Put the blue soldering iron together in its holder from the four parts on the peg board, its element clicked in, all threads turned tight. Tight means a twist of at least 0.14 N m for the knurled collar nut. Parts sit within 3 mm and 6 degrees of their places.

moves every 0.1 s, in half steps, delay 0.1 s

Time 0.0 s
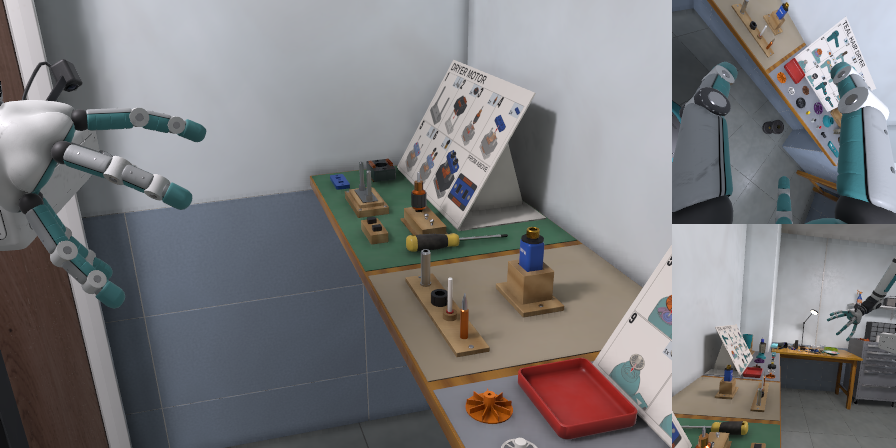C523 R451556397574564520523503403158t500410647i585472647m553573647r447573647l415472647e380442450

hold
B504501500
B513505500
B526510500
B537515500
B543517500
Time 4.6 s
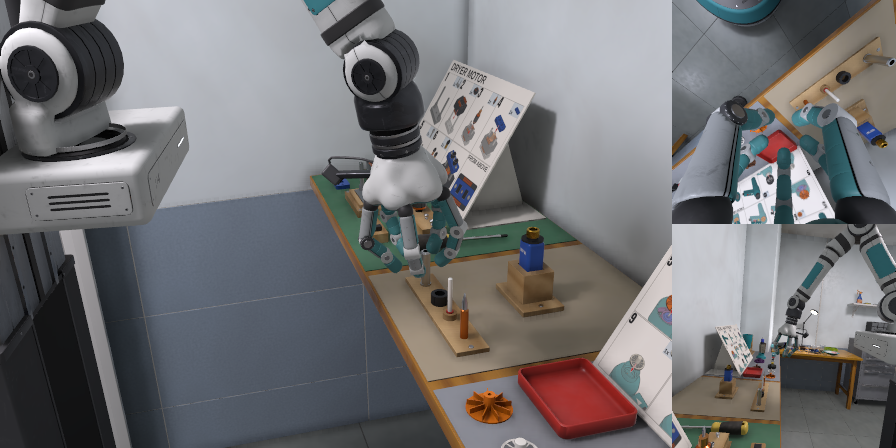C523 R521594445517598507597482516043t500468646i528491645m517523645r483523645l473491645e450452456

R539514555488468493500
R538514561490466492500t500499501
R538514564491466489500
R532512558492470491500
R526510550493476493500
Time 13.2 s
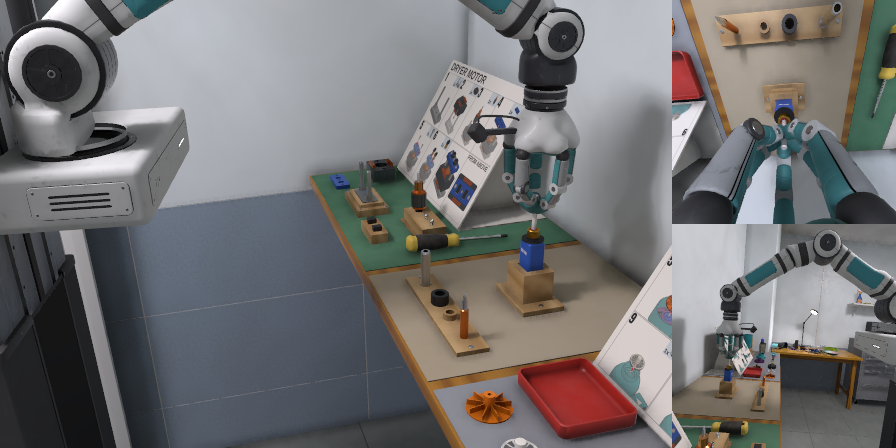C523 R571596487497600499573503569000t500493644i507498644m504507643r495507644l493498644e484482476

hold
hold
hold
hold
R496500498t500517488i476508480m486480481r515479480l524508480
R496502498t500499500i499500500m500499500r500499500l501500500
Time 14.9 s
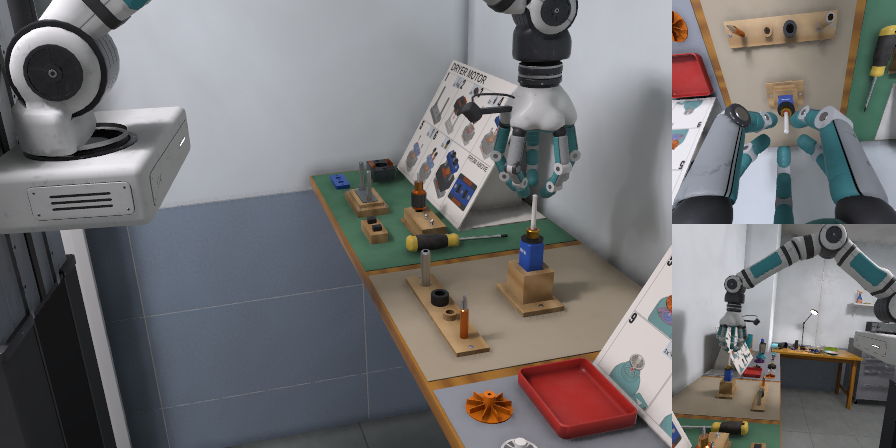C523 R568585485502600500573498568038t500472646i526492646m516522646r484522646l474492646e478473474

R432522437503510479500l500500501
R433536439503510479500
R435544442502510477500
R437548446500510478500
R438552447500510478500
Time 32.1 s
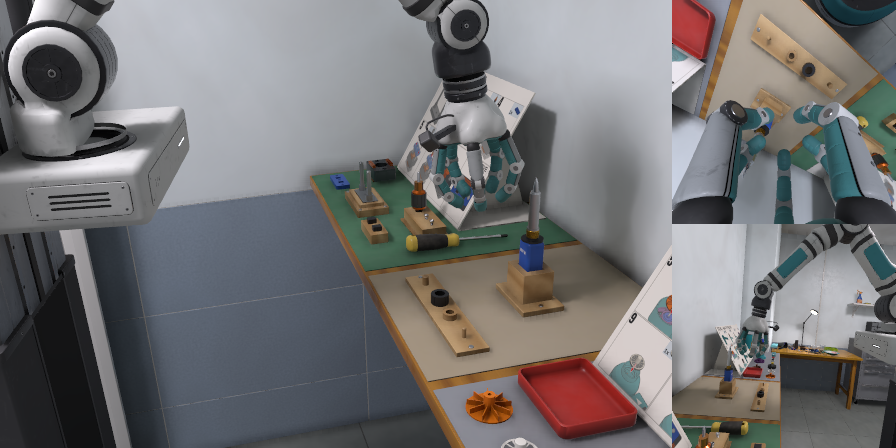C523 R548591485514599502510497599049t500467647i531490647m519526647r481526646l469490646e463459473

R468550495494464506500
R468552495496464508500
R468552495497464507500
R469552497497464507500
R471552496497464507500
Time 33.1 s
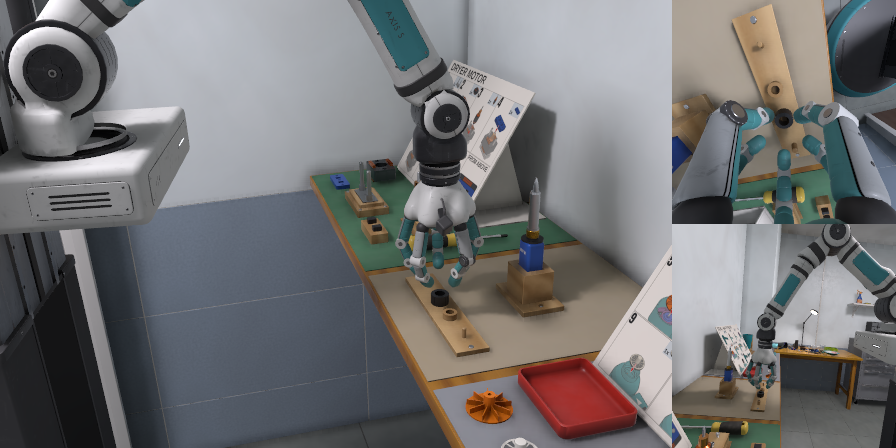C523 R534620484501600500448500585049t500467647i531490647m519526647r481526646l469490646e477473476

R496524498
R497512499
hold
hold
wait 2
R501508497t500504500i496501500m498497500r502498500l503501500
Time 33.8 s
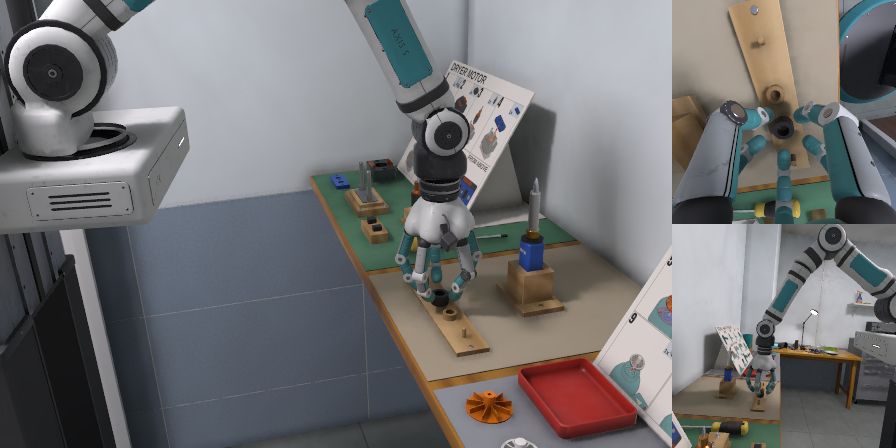C523 R534626484500600500443500582049t500467647i531490647m519526647r481526646l469490646e481477476

R502518499t500508500i493502500m496494500r504495500l506502500
R500520500503500501500t500511500i490503500m494492500r506492500l509503500
R498514501t500511500i489504500m493491500r506491500l511504500
R499508498t500506500i494502500m497496500r504494500l505502500
Rt500504500i495502500m497495500r503496500l505502500
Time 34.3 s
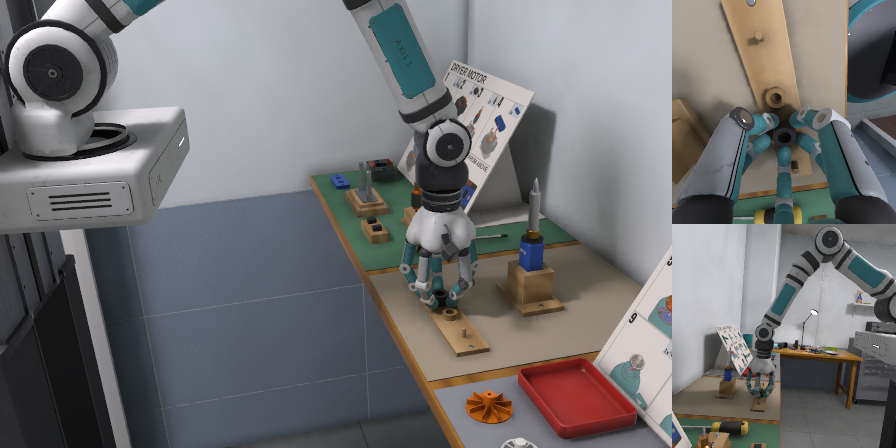C523 R534630485500600501443499582031t500478647i522493647m514519647r486520647l477492647e483480477

Rt500502499i497501498m498497498r501498499l502501499
R496498498t500505497i493503496m495493496r504495497l507502497
Rt500508495i489504493m493490493r506491494l510503494
Rm494491494l510503494
R499496498i490503495m494491495
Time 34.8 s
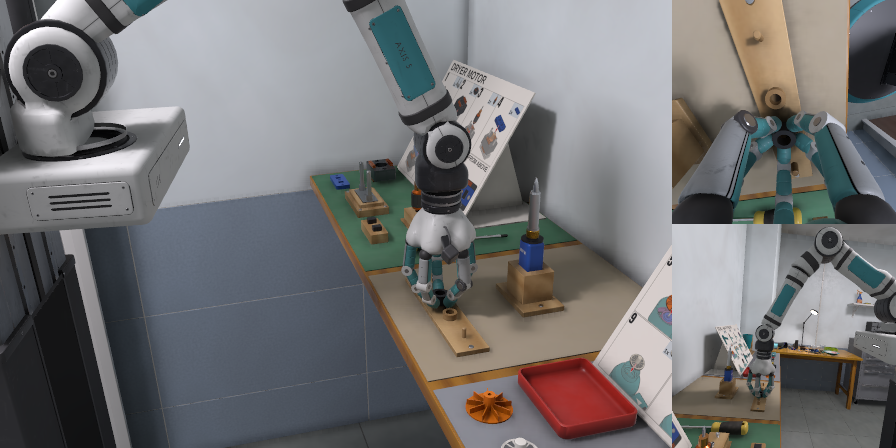C523 R534631485500600501443499582023t500481646i518494646m512516646r488516646l481494646e483480477

R499486498t500507497i491503496r506493496l509503496
R499474498500498500500
R498460497500494500500m494492495
R498446497500486500500
R499426498500476500500
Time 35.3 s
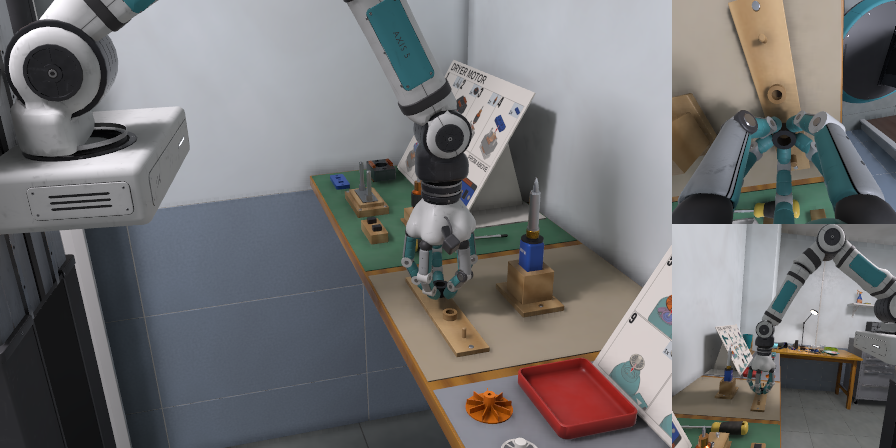C523 R534626485500600501441499581023t500481646i518494646m512516646r488516646l481494646e481477476

R500412500500470500500
R506406498500466500500
R516406499500466500500t500508496i490504494m494490494r506491494l511503494
R533412499500466500500t500509495i488504493m493489493r507490493l512503493
R552418502500466500500t500510495i487505493m492488493r508489493l514504493
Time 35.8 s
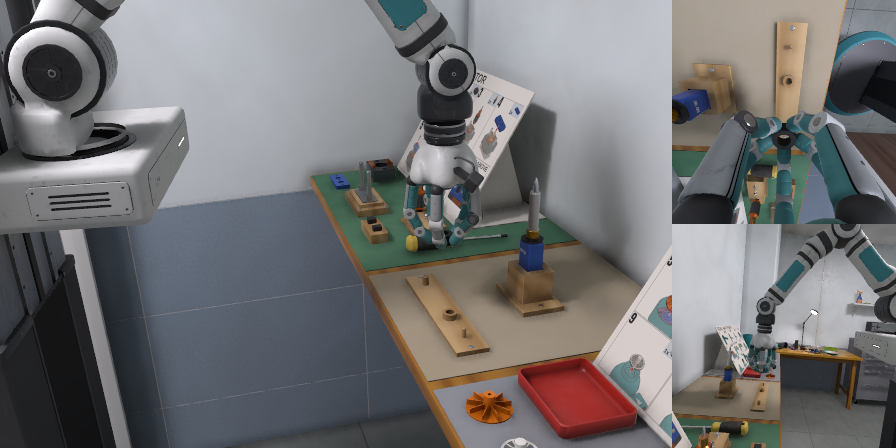C523 R536602485500600500421500561023t500482646i518494646m511516646r488516646l481494646e469464474

R564428503500466500500t500508495i489504494m493490494r507491494l511503494
R572436503500466500500t500507497i492503496m495492496r505493496l509502496
R576442502500466500500
R579450503500466500500
R573470504500470500500m494492495
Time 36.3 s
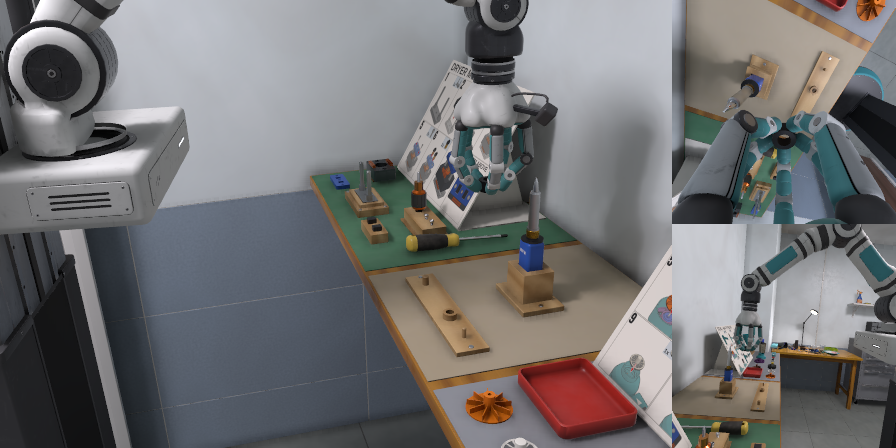C523 R555583486500600500405500532023t500481646i518494646m512516646r488516645l481494646e470465474

R563488504500476500500
R543498500t500508496i490504495m493491495r506492495l510503495
R525500498502496499500t500507496i491503495m494492495r506493496l509503495
R511500498
hold
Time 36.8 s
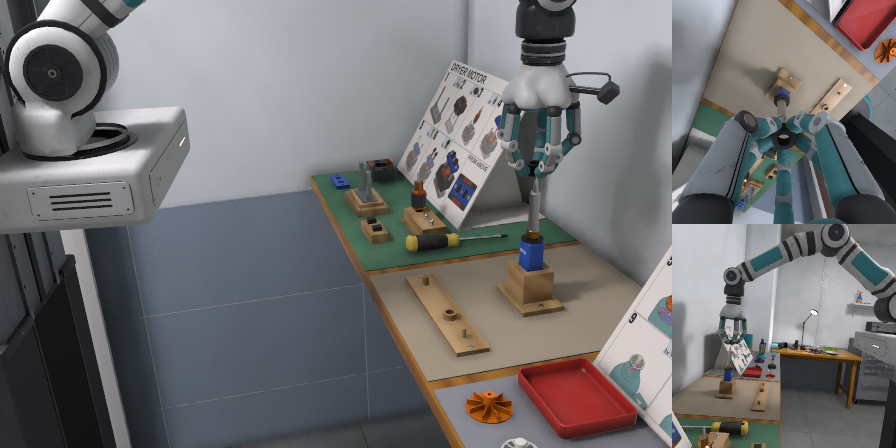C523 R569579487499600500401499514023t500481646i518494646m511516646r488516645l481494646e478473474

hold
hold
hold
R499508498
R500520500
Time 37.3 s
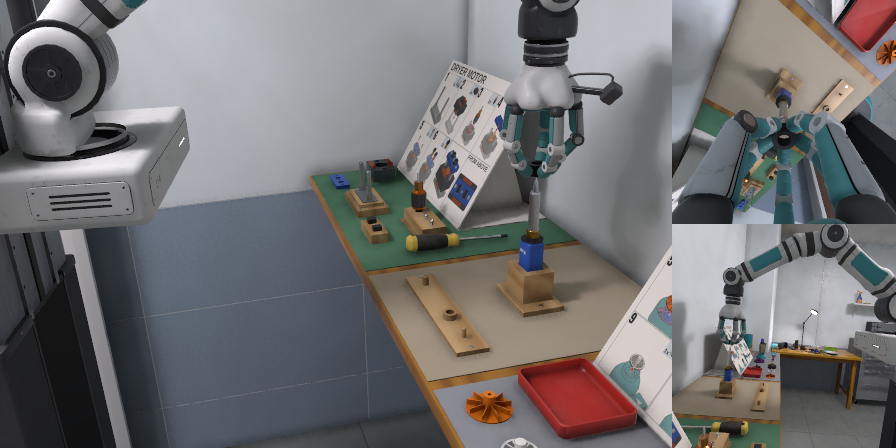C523 R570580487500600500401500514023t500482646i518494646m511516646r488516646l481494646e479474474

R499532498
R499538498
R499534498
R496526498
R496518498
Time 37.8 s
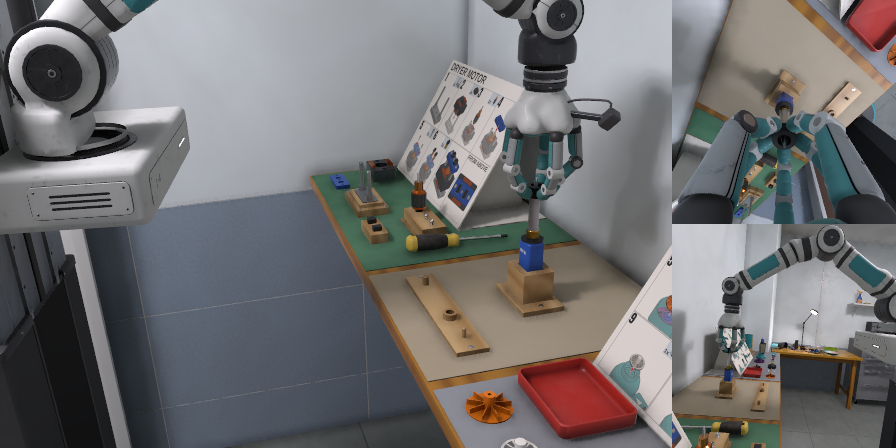C523 R571588487499600500401499514023t500482646i518494646m511516646r488516646l481494646e482477475

R498512497
hold
R499500498
hold
Ri492503496m495491495
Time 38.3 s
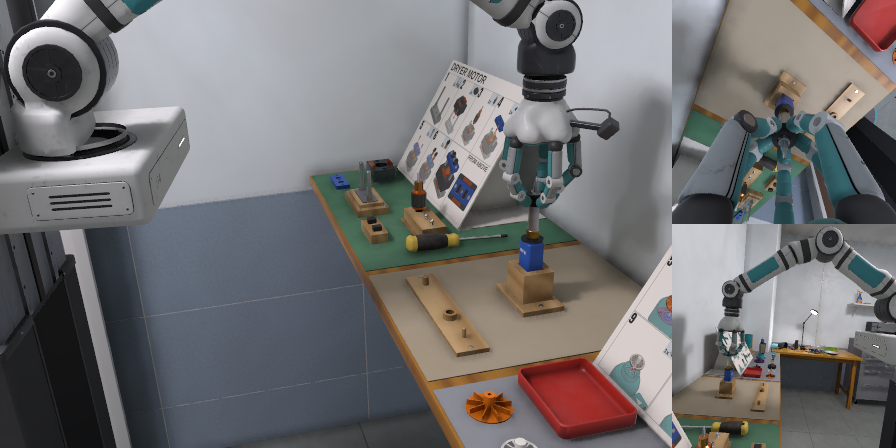C523 R571592487500600500401500514023t500482646i518494646m511516646r488516646l481494646e482479475

R496500498
R496510498
R499524498
R499536498
R499538498
R499532498
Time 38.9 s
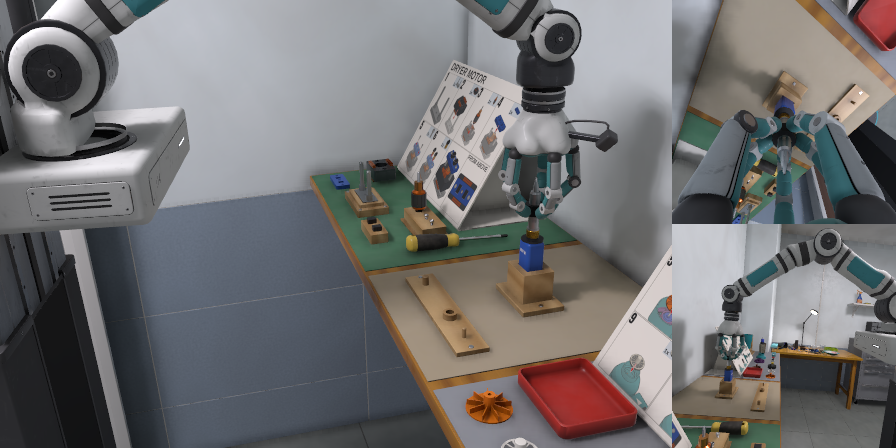C523 R571597487500600500401500514023t500482646i518494646m512516646r488516646l481494646e484481475

R499522498
R496516498
R496512498499504498500
R499504498499528498500
R499502498500554500500i491504496m493491495r506491495
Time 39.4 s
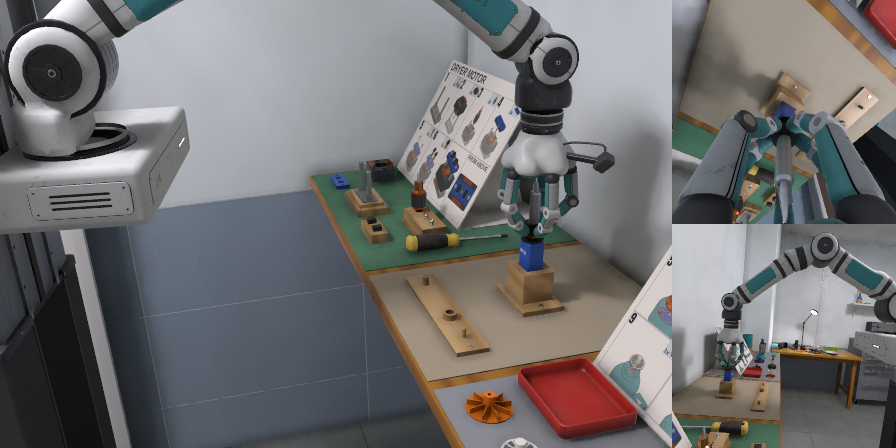C523 R571604487500600500401500515023t500482646i518494646m512516646r488516646l481494646e486484476

R498502497500578500500t500508496i490505495m492490494r506490494l511502495
R498502497500594500500t500510495i488506493m490488492r507488492l513503493
R499502498500602500500r507488493
R499502498500604500500
R499500498502602499500
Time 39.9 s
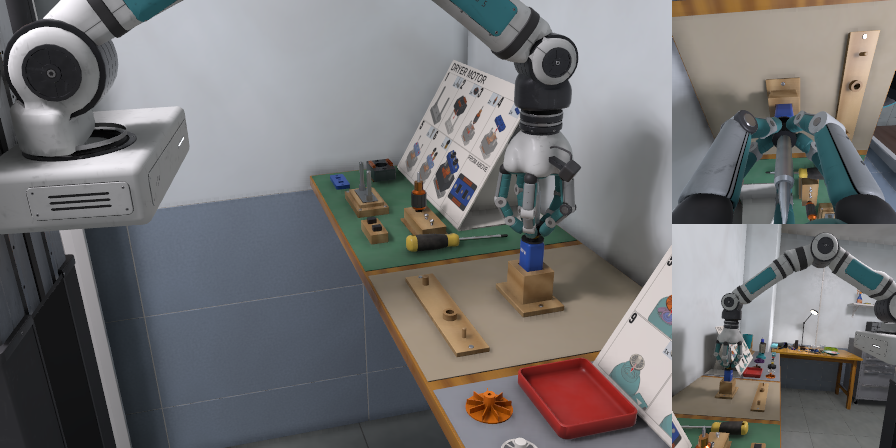C523 R571604487500600500438500578022t500482646i518494646m512516646r489516645l482494645e486485476

R499500498502602499500
R499502498500602500500
R499502498500602500500
R499500498500602500500
R499500498500604500500
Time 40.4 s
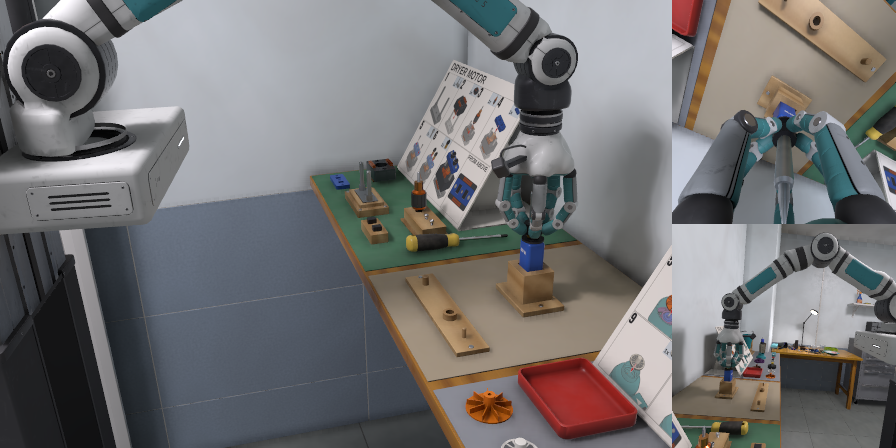C523 R571604487500600500529500596022t500482646i518494646m512516646r489516645l482494645e486484476

R499502498500604500500
R499502498502602499500
R501500497502602499500
R501500497500602500500
R501502497500602500500
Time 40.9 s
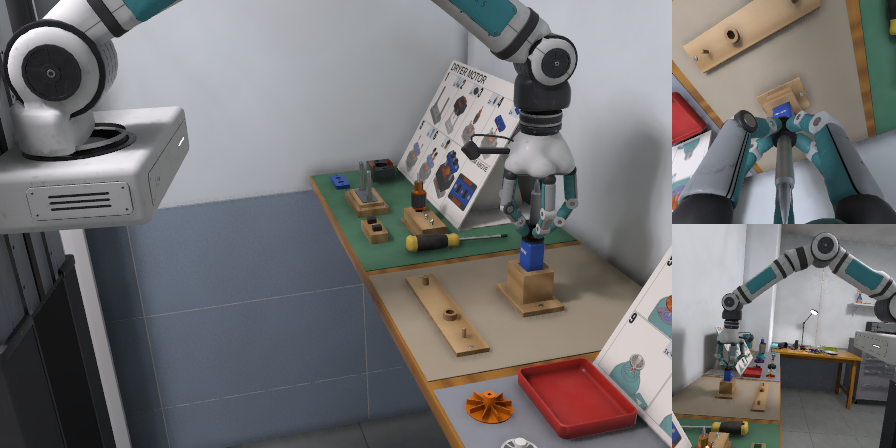C523 R571604487500600500596500530022t500482646i518494646m512516646r489516645l482494645e486484476

R499502498500604500500
R498500497500604500500
R498502497500602500500
R498502497500602500500
R498500497500602500500
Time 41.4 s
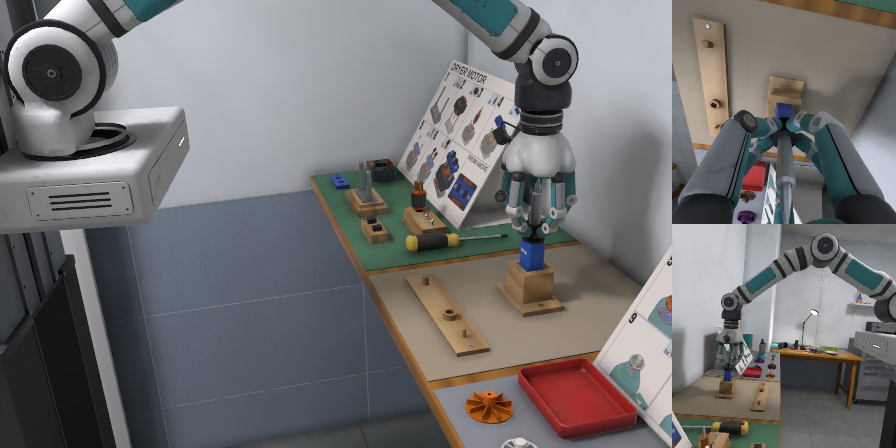C523 R571604487500600500584500445022t500482646i518494646m512516646r489516645l482494645e486485476

R498502497500602500500
R498502497500604500500
R498500497500604500500
R498502497500602500500
R498502497500602500500
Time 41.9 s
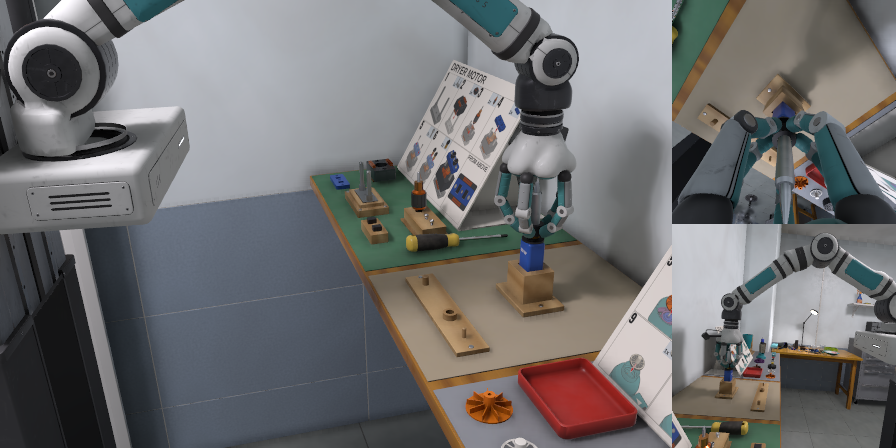C523 R571604487500600500492500400022t500482646i518494646m511516646r488516645l482494645e486485476

R498500497500602500500
R498500497500602500500
R498502497500592500500
R498502497500576500500
R498500497500548500500
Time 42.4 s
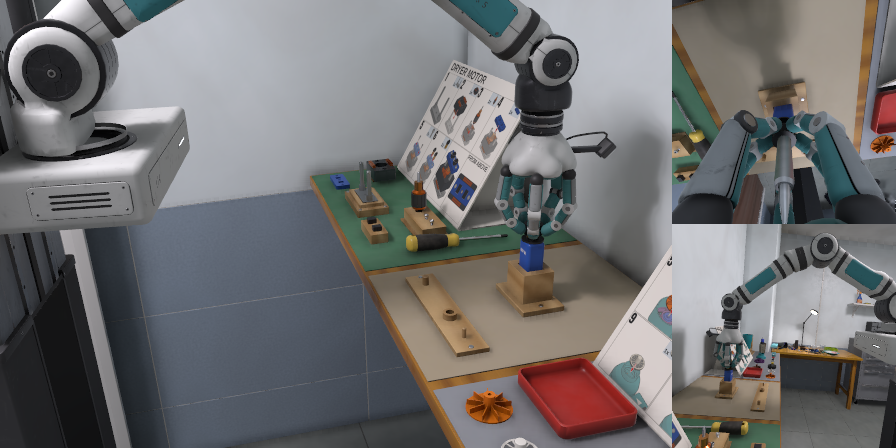C523 R571604487500600500415500447022t500482646i517494646m511516646r488516645l481494645e486485476

hold
R499500498500504500500
hold
Rt500509496i489505495m492489494r507490494l512502495
Rt500504499i495502498m497495498r503495498l505501498
R498500497500498500500t500499500i500499500m500499500r500500501l500501500
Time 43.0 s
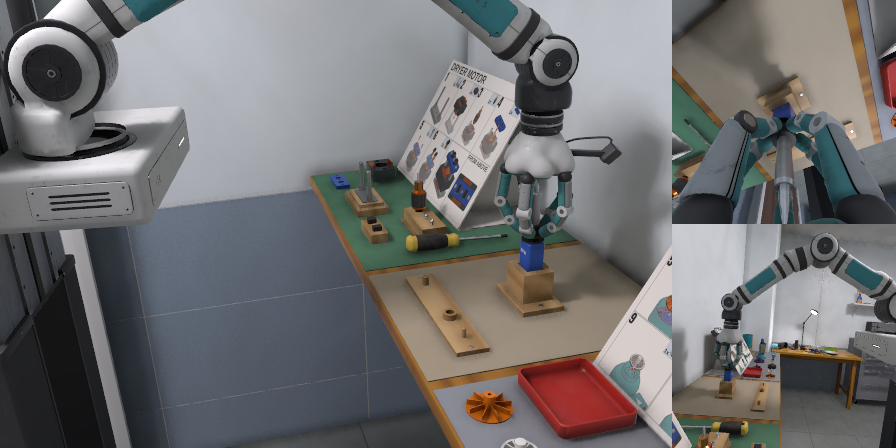C523 R571604487500600500406500466022t500482646i518494646m511516646r488516645l481494646e486485476

Ri501500500m500501500r500501500l499500500
Rt500499499r500501499
R499500498500482500500i501500499m501501499r500501499l500500499
R499500498500456500500t500498499i502500499m501501499r499501499l499499499
R498498497500430500500t500495500i505498500m503503500r497503500l496498500
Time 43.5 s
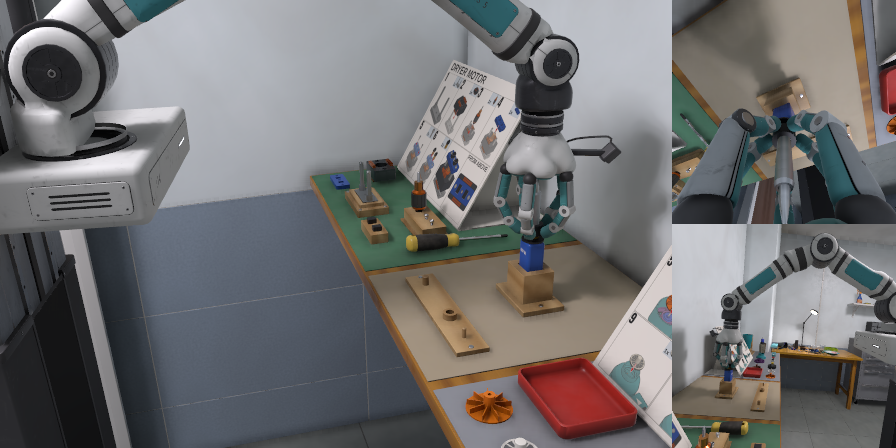C523 R571604487500600500410500456027t500480646i519494646m512518646r487518646l480494646e487485476

R496498498502410499500i504499500r497504500l496499500
R497498499502400499500i503499500r498503500
R499496498500398500500i502499500
R499496498500398500500t500499501i502499501r500500501l499500501
R498498497502398499500t500499501
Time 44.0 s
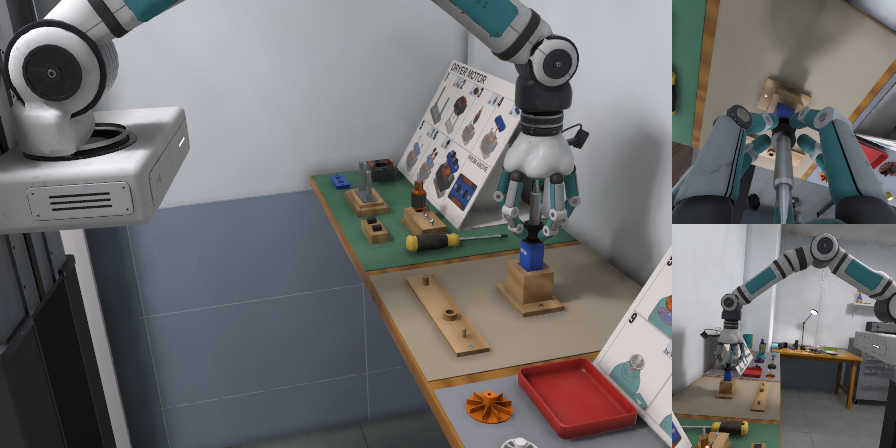C523 R571604487500600500468500405035t500475646i523493646m515521646r484521645l476492646e486485476

R498498497502398499500t500499501
R499498498500398500500t500499500
R499498498500398500500
R499498498500398500500
R498498497500400500500
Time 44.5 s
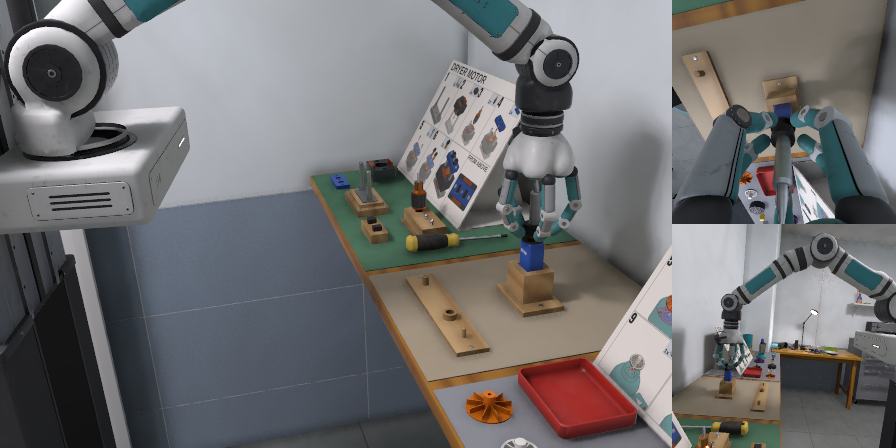C523 R571604487500600500569500427036t500474647i525492647m515521646r484521646l475492647e487485476

R496498498500400500500
R496498498502398499500
R499498498502398499500
R499498498500398500500
R499498498500398500500
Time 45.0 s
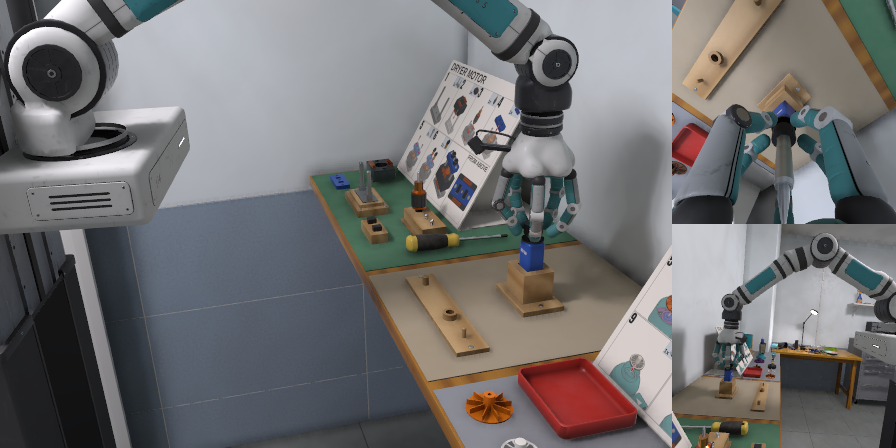C523 R571604487500600500599500516036t500473647i525492647m515521646r484521646l475492647e486485476

R499498498500398500500
R498498497500398500500
R496498498500398500500
R497498499502398499500
R499498498502398499500
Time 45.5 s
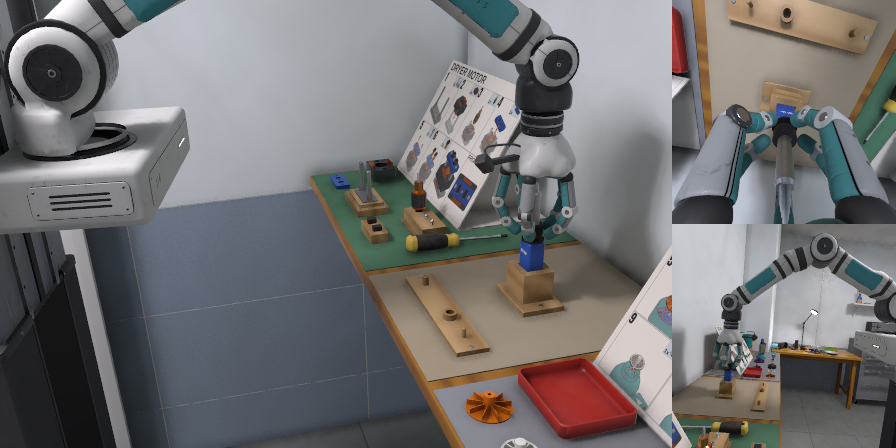C523 R571604487500600500541500591036t500473647i525492647m515521646r484521646l475492647e487485476

R498498497499400498500
R498498497499400498500
R497496499500398500500
R499498498500398500500
R499498498500398500500
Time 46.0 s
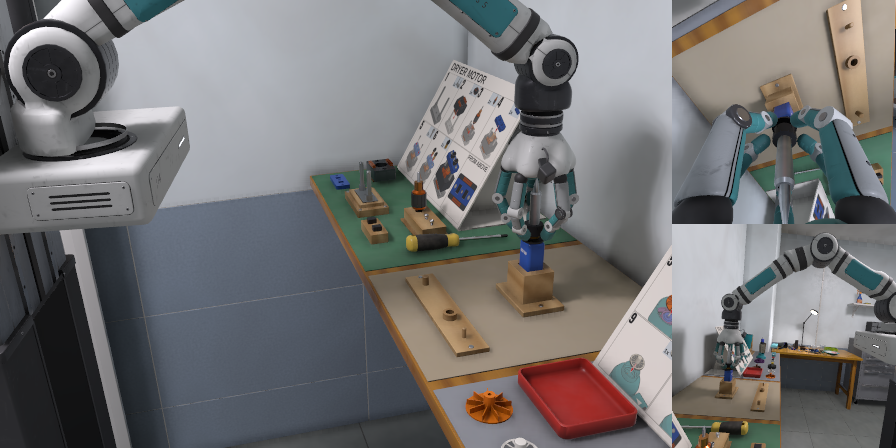C523 R571604487500600500456500590036t500473647i525492647m515521646r484521646l475492647e486485476

R499498498500398500500
R497498499502406499500
R496498498502422499500
R498498497500444500500
R498498497500474500500
